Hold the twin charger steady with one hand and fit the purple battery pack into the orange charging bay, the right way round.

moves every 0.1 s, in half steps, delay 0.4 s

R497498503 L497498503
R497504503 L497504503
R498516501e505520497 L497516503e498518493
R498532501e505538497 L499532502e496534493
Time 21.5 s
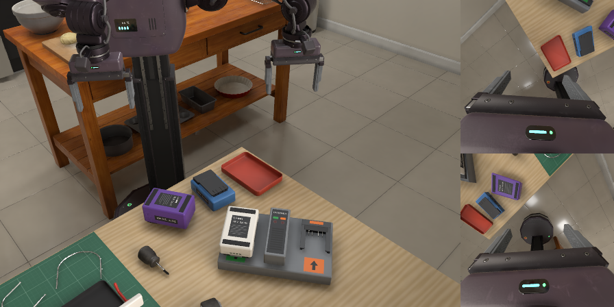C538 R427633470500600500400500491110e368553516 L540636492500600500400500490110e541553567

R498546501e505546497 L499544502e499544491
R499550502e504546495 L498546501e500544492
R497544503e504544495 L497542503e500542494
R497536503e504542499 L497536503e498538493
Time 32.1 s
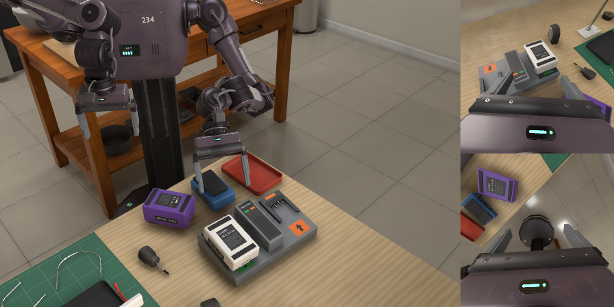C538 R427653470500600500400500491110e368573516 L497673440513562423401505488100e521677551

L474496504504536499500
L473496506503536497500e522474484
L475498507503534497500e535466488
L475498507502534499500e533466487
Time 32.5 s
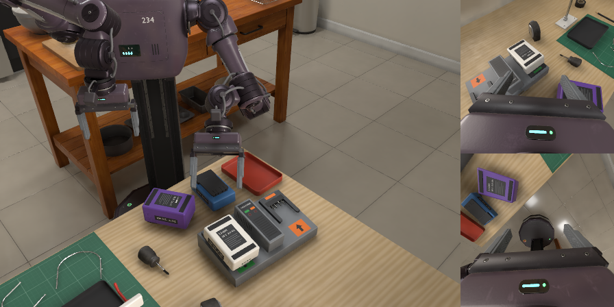C538 R427653470500600500400500491110e368573516 L491672441493564424401507515100e518677549

L473500506502534499500e528466483
L475500507502534499500e524466482
L474500509503536497500e520464481
L474500509503536497500e517462478
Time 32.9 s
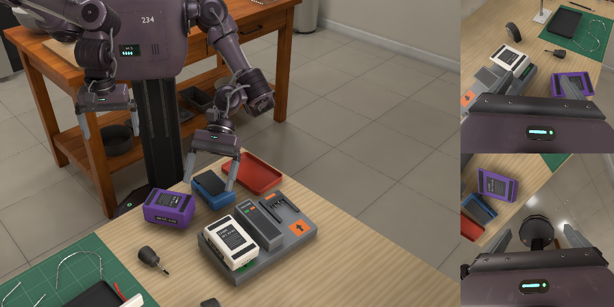C538 R427653470500600500400500491110e368573516 L485672441474566430409508541100e522672545

L474502509502534499500e513462477
L474502509504534499500e510462476
L476502509502534499500e506460473
L476504509503534497500e502458471
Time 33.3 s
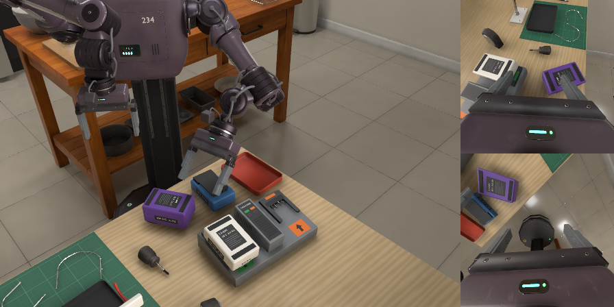C538 R427653470500600500400500491110e368573516 L480673443458569441423508564100e528665542

L476506509503536497500e496456465
L476506509502536499500e494454465
L476506509502534499500e494448465
L478506510503534497500e492438464
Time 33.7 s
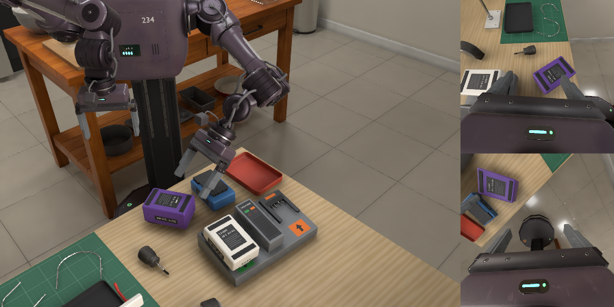C538 R427653470500600500400500491110e368573516 L475673444445570456443507582100e531656538

L478506512503534497500e484438462
L478506512503534497500e476436461
L478506512503534497500e467432458
L480506511502534499500e455428455
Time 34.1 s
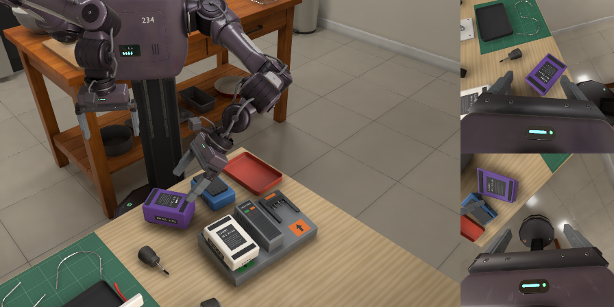C538 R427653470500600500400500491110e368573516 L470675446436572474468505594100e531646531

L479508513504534499500e439430452
L479508513503534497500e420432453
L484506512503532497500e404436458
L486504510503526497500e404450466
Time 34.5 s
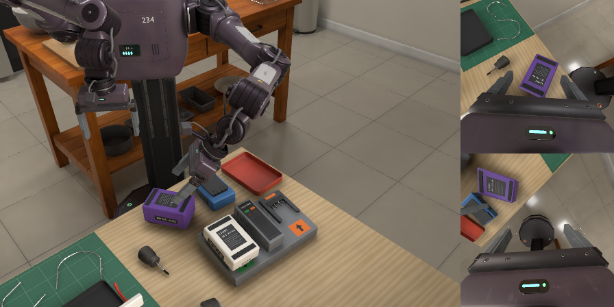C538 R427653470500600500400500491110e368573516 L466677447433574494494503600100e527632524

L494500506501516498500e427474480
L496496507e463490491
Le485502493
L499504510
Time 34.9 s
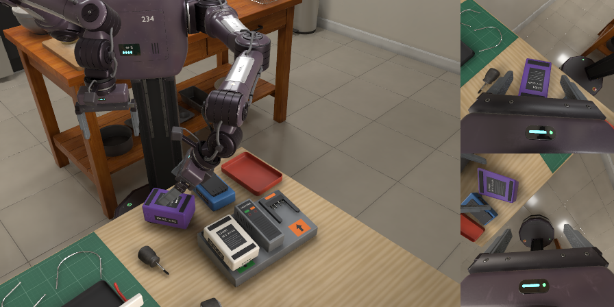C538 R427653469500600500400500491110e368573516 L462679449435575513520500598100e512617515

hold
L498506508
L496514507
L491526508e502512501
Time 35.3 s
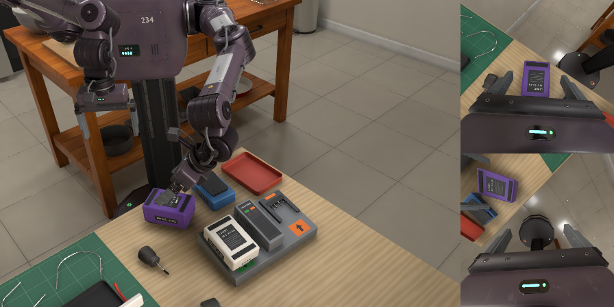C538 R427653470500600500400500491110e368573516 L461679449436575518527500596100e504614512

L484540510e508520500
L478546512e508524500
L469542513e506522502
L466538515498500499500e508522502
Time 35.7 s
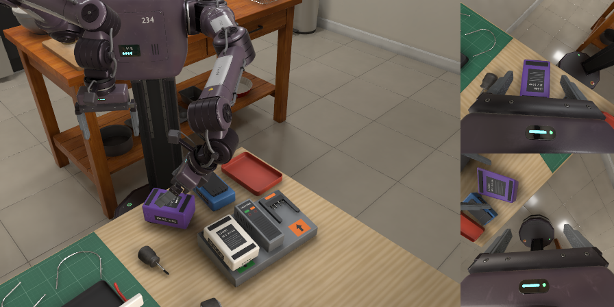C538 R427653470500600500400500491110e368573516 L461681449436575518527500596100e503615512

L466538515e502522501
L471532514
L478522510
L488512507
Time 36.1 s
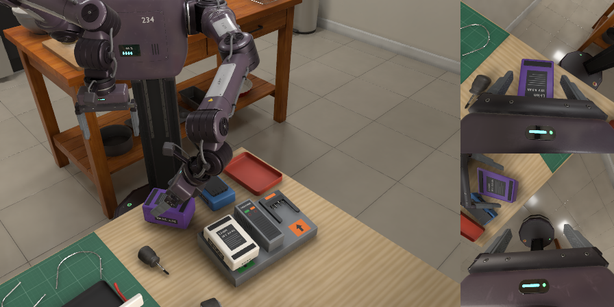C538 R427653470500600500400500491110e368573516 L456690450436575518527500596100e507619513

hold
L498498506
L498498506500500500460
L499498504500500500460
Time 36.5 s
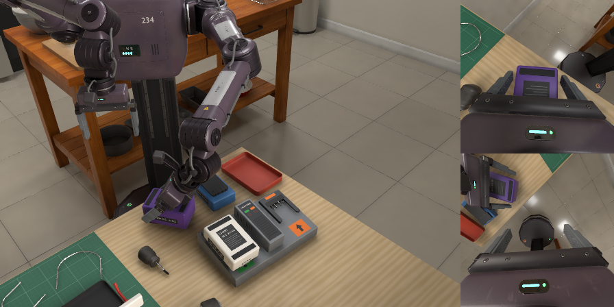C538 R427653470500600500400500491110e368573516 L450697452437575518528500596100e508623514

L499498504500500500460
hold
L501498504500500500460
L501498504500500500460
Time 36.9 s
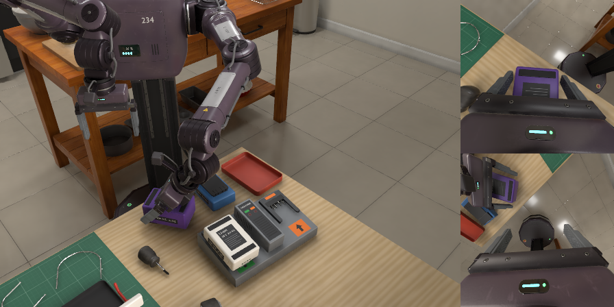C538 R427653470500600500400500491110e368573516 L449698452437575518528500596100e508624514

L498498506500500500490
L498498506500500500490
L498498506500500500490
hold
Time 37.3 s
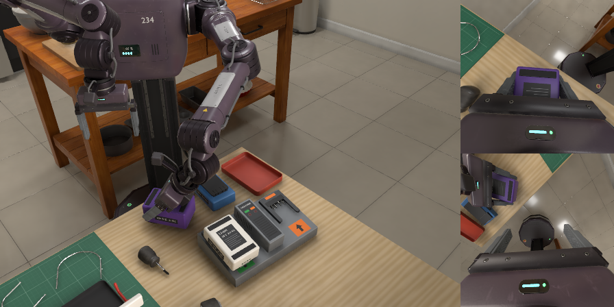C538 R427653470500600500400500491110e368573516 L449698452437575518528500596075e508624513

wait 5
L500498506
hold
hold
L500486506
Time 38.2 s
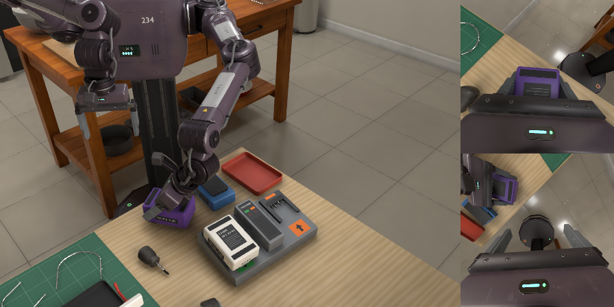C538 R427653470500600500400500491110e368573516 L449698452436575518528500596075e508624513

L498468506
L497440503
L498416506
L498406506e501444502
L500406506e501444502
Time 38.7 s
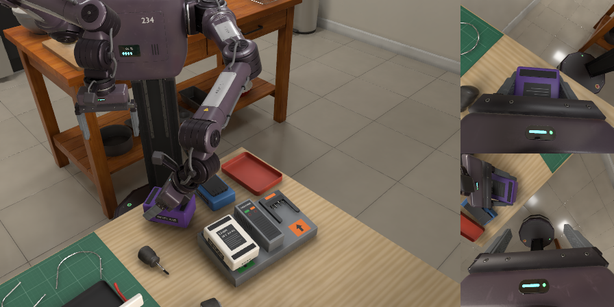C538 R427653469500600500400500491110e368573516 L450697453436575518527500596075e509624514

L512416502501490498500e516454509
L527428494501480498500e533466516
L541452489501472498500e542486521
L548478487502466499500
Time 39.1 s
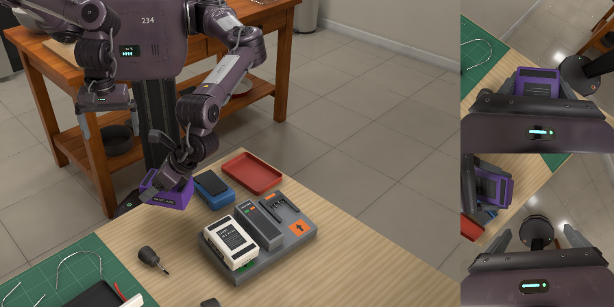C538 R427653470500600500400500491110e367573516 L449680453436575518528500596075e512615515

L551490484502464499500
L551494484501464498500
L550494486501464498500
L550496486501466496500
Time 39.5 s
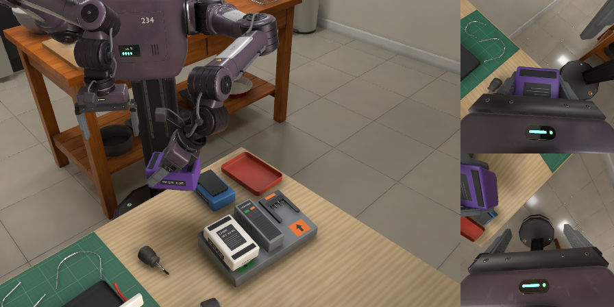C538 R427653470500600500400500491110e368573516 L456667450435575508510499599075e520608519

L551496484501466496500
L551496484503464497500
L552496487503464497500
L553494485501464498500
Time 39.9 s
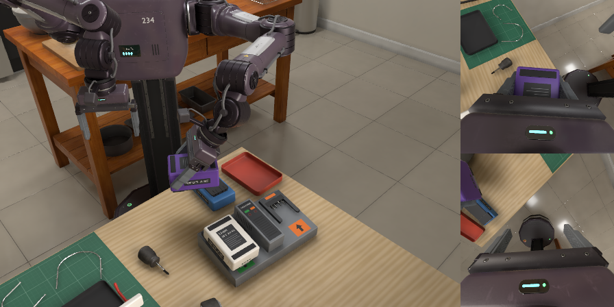C538 R427653469500600500400500491110e368573516 L468667446436576490482498598075e532613526

L553496485501464498500
L552496487503464497500
L552494487503464497500
L552496487503464497500
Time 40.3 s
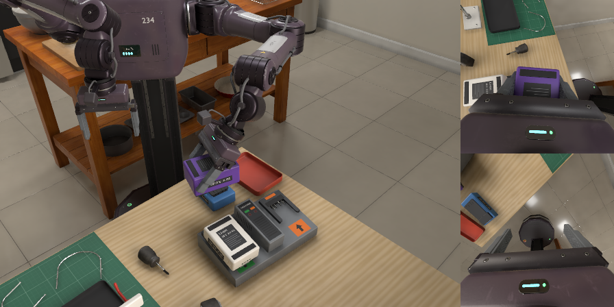C538 R427653469500600500400500491110e368573516 L480667442442577474456497590075e539615532

L552496487502466499500
R499500502498500499460 L554494487501466498500
R508500500496498499460 L554496487501464496500
R521504498493496496460 L554496487503464497500
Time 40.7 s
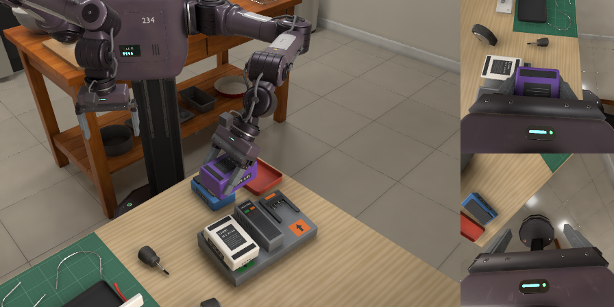C538 R427653470500600500400500491110e367573516 L492667438452578461433496574075e544617538

R544508494483490493500 L553494489502464499500
R562512490478486491460 L553494489502464499500
R572512489474486490471e528508492 L553496489503464497500
R577514486472484489500e531508493 L555496490503464497500
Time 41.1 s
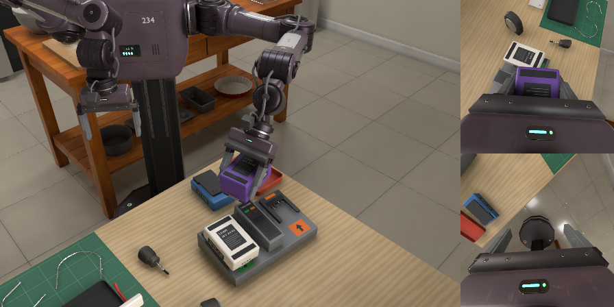C538 R429654469501600498401500489110e368573516 L505668434465579450415496553075e547618541

R577514486472484487500e532512491 L555496490502464499500
R577514486472484487500 L555494490502464499500
R576514484472484489500e533530481 L553494491503464497500
R577514482472484489500e536536479 L553494491503464497500
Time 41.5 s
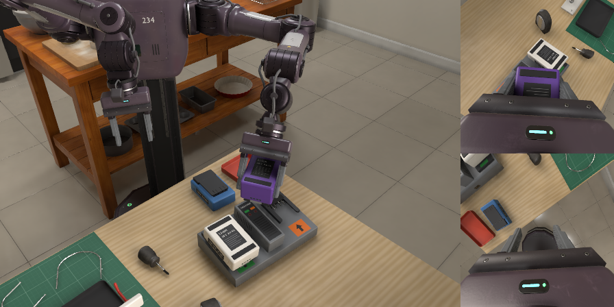C538 R444657466508598481402504479063e371575515 L517668431481580443404496527075e548618542

R577518480472484487500e540530485 L553494491502464499500
R579520480472484487500e543530488 L553494491502464499500
R578520478472484487500e542550479 L554494494502464499500
R579524474470484489500e537568474 L552494493502464499500
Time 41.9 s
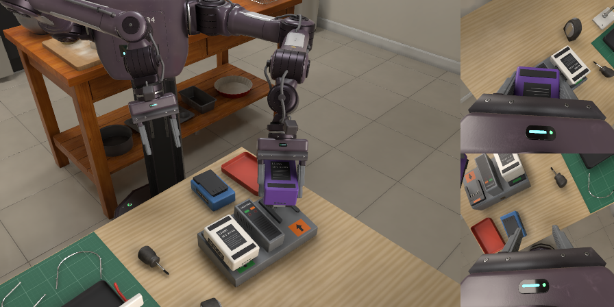C538 R462660462519591464406506466063e378578512 L530668428498581442400497499075e547618541

R578528470470484489500e541564481 L552496493503464497500
R576530469472484489500 L548498494503466497500
R572526470474486490500e544560493 L544508493502466499500
R564524474476486490500e535560494 L535522494502468499500
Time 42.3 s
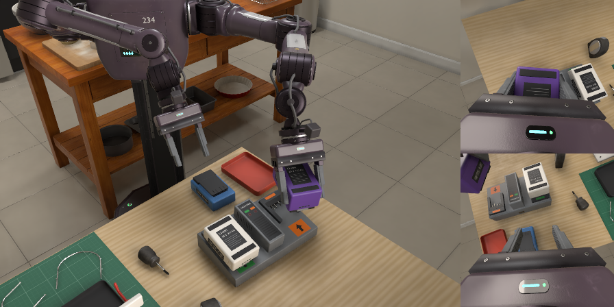C538 R480665457532580449412506453063e387586509 L543668425515582445404498472075e544617538

R543518482483490493500 L512540495502478499500
R524508491489494495500 L490550497500488500500
R507500496 L479554502500494500500
R499500502 L474550503
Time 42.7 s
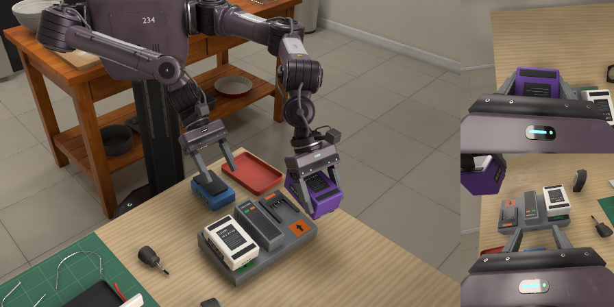C538 R498672450544566439418502443063e396598506 L555670422530582452415500447075e538616531

R497498503 L476538503
L482524503
L490508505
hold
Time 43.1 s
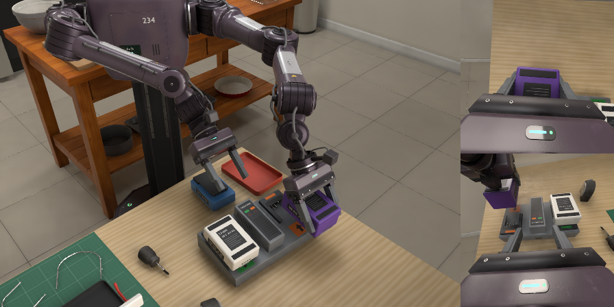C538 R503674447548560436420500440063e399604506 L554683420535582455420501440075e534621527

L496494507
L496494505
L496494505501500502500
hold
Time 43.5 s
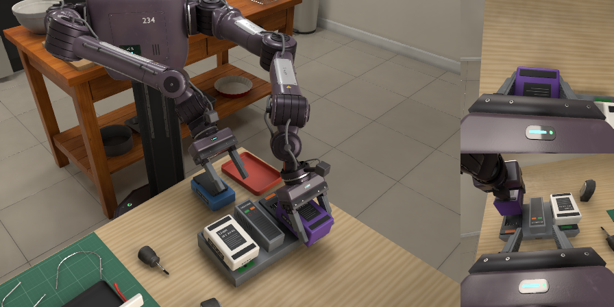C538 R503674447548560436420500440063e400604506 L551689420535582455420501440075e533624527

hold
L496492505
hold
R494496505
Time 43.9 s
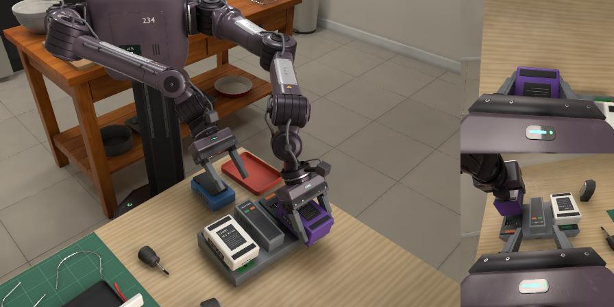C538 R503674447548560436420500440063e400604506 L551689420534583455420500440075e532624526

R494496506
R494496505
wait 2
R499510502e505522497
R502524499e508540494
